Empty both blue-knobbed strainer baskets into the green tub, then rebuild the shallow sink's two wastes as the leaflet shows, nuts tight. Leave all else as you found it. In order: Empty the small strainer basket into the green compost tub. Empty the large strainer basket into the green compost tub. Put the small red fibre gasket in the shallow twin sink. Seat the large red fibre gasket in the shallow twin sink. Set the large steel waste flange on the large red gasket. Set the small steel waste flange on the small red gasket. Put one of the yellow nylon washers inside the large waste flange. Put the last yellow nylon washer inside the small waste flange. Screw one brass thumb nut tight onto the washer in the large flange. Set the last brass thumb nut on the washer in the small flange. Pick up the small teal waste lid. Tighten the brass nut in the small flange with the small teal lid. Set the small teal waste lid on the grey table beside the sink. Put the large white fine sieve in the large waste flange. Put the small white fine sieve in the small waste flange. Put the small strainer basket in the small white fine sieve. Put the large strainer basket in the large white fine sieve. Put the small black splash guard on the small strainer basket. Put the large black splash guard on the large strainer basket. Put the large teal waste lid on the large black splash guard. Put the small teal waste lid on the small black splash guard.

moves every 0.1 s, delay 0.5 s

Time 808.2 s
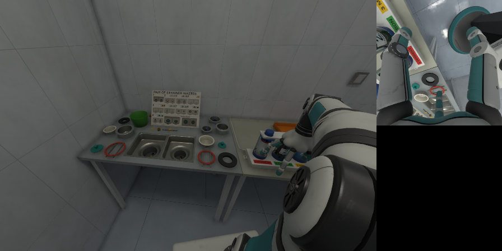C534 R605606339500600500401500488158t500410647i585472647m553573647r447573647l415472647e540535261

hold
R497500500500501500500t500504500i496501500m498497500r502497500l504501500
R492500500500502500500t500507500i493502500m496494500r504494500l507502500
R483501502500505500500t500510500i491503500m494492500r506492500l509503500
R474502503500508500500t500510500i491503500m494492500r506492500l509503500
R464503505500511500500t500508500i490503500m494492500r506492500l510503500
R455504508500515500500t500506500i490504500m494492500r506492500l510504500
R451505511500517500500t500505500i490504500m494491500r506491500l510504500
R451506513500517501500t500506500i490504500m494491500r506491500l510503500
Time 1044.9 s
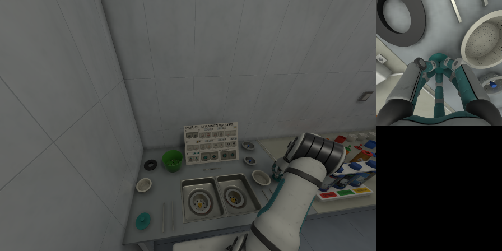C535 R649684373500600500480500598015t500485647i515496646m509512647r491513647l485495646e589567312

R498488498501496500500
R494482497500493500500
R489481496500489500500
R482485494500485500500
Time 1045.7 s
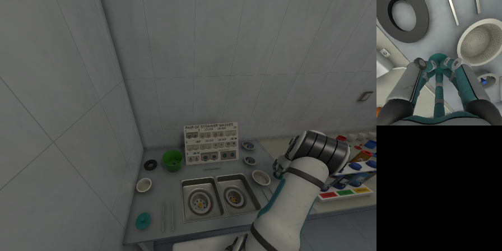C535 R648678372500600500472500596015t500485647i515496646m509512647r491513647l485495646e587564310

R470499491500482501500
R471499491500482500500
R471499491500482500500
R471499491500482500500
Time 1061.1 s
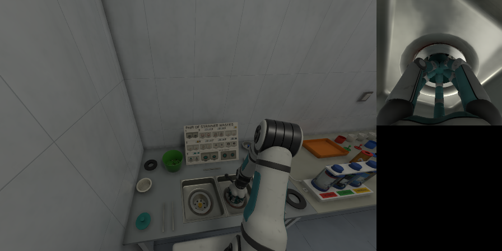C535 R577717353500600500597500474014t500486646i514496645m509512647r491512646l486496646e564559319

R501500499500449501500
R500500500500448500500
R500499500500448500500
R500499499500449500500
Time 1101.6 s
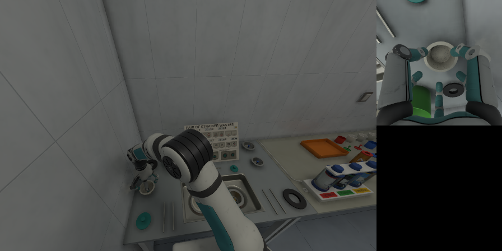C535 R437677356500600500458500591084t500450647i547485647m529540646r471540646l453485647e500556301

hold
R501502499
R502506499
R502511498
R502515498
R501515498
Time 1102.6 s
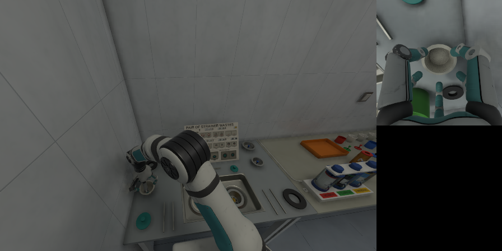C535 R436681356500600500458500591084t500450647i547485647m529540646r471540646l453485647e498557301

R501501499
hold
Rm499499501r501499501l502501500
Rm497496500r503496500l505502500
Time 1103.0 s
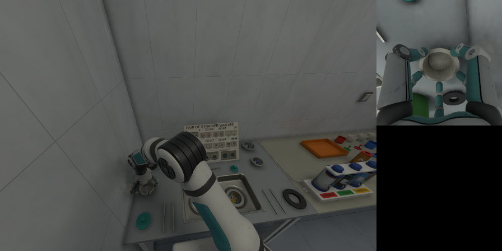C535 R436686355500600500458500591084t500450647i547485647m529540646r471540646l453485647e496559303

Rr505493500
Rm497496500r503496500l505502500
Rm497496500r503496500l505502500
Rt500501500i499501500m499499500r501500500l501500500
Rt500505499i493503499m496495499r504496499l506502499
Rt500508499i489504498m494492498r506492498l510503498
R502502499
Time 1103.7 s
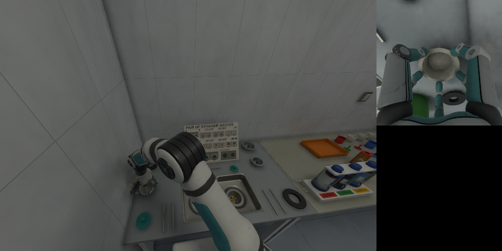C535 R436686356500600500458500591080t500450647i547484647m528538647r472538647l455485647e496560303

R502500499
R502496499
R502490499
R501485499t500504499
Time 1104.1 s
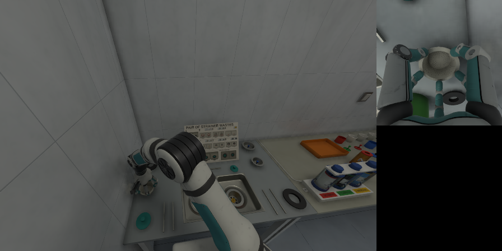C535 R436686356500600500458500591077t500453646i546485647m527537647r473537647l456485647e496559303

R501487499
R501491499
hold
R501497499
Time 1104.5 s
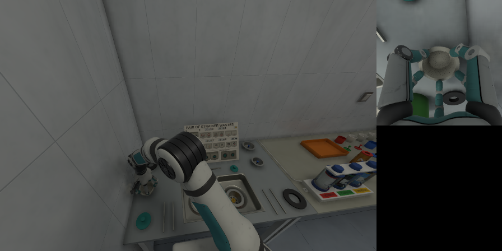C535 R436685356500600500458500591075t500454646i546484647m528537647r474536647l456485647e497559303

hold
hold
R504497499
R510496499500501500500
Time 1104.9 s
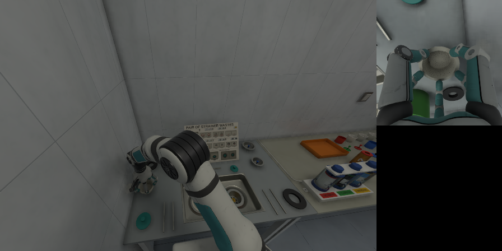C535 R436681356500600500458500591075t500454646i546484647m528536647r474536647l456485647e498557302

R520497499500503500500
R531498499500505500500
R541498499500506500500
R549499499500507500500
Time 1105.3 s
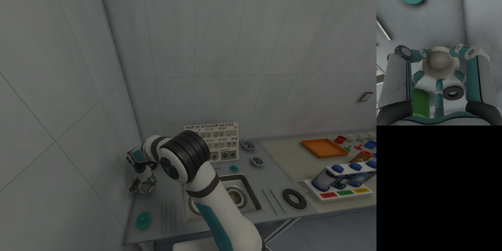C535 R436680355500600500458500591075t500454646i546484647m528536647r474536647l456485647e498557301

R552499499500508500500
R553499498500508500500
R553499498500508499500
R553499499500508499500
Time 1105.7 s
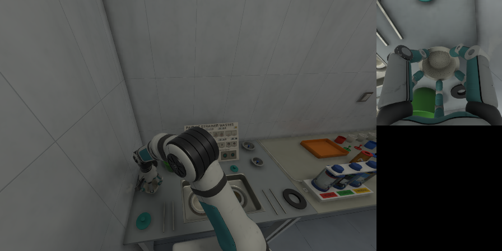C535 R446680355500600500463500593075t500454646i546484647m528536647r474536647l456485647e503554300

R553500499500508500500
R553500498500508500500
R553499499500508499500
R552499499500508499500
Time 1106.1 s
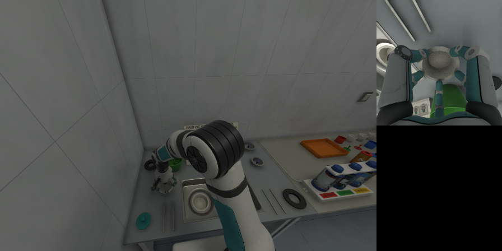C535 R469680355499600500474500597075t500454646i546484647m528536647r474536647l456485647e514547298

R552499499501508499500
R553499499501508499500
R553500499500508499500
R553500499500508500500
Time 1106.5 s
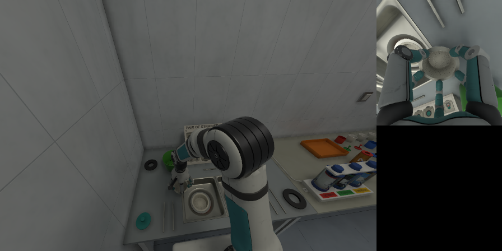C535 R492680355499600500487500599075t500454646i546484647m528536647r474536647l456485647e524542295

R553499499500508500500
R553499499500508499500
R552500499500508499500
R552500499500508499500
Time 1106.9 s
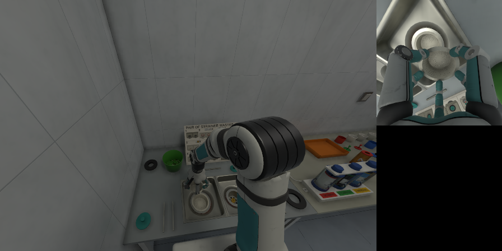C535 R515680355500600500499500600075t500454646i546484647m528536647r474536647l456485647e533540291

R553499499500508499500
R553499499500508499500
R553501499500508499500
R551505500500508499500
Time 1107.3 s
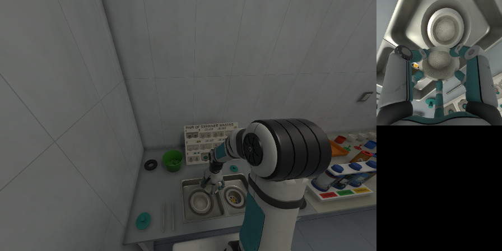C535 R538680354499600500511500599075t500454646i546484647m528536647r474536647l456485647e540539290

R542515500500507499500
R531527500500506499500
R517540500500505499500
R507546500500504499500
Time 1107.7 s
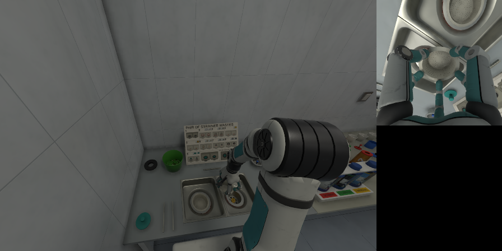C535 R561680354499600500524500597075t500454646i546484647m528536647r474536647l456485647e547539290

R501542500
R500535499500501500500
R500526499
R500519499
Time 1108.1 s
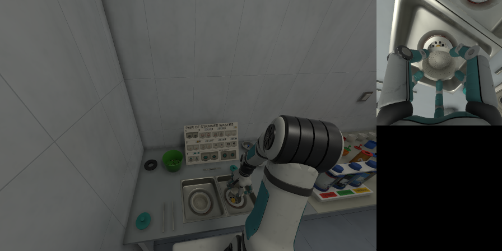C535 R577689354499600500534500594075t500454646i546484647m528536647r474536647l456485647e555542297

R499513499
R499509499
R500504500
hold
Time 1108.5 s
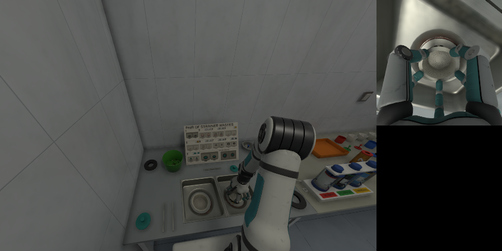C535 R578707353500600499537501593075t500454646i546484647m528536647r474536647l456485647e561552311

R500499499
hold
hold
hold
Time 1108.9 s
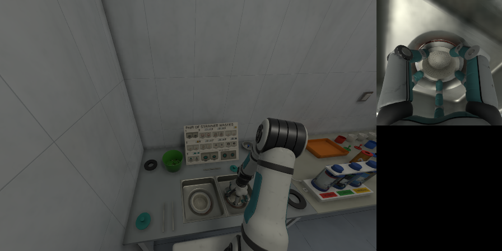C535 R578713353500600500537500593075t500454646i546484647m528536647r474536647l456485647e563556316

hold
hold
R499500499
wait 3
Rt500503499i492504498m494494498r504494498l509503498
Rt500501500i496502499m497497499r502498499l504502499
Rt500498500i500501500m500502500r499502500l499500500
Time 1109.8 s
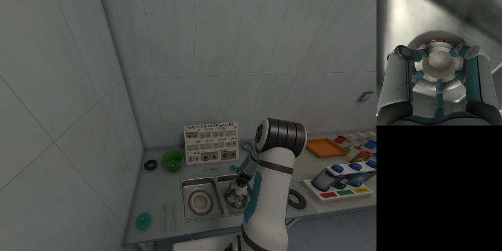C535 R577713354500600500537500593075t500454646i546484647m528536647r474536647l456485647e563556317

Rt500497500i501501500m501503500r497503500l498499500
Rm502504500r497504500l497499500
Ri501500500m502502500r498502500l498499500
R501498499m501501500l499500500
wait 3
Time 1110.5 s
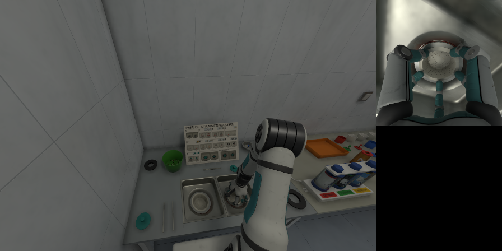C535 R577713354500600500537500593077t500453646i546485647m527538647r473537646l455485647e563556317

hold
R500499499
hold
hold
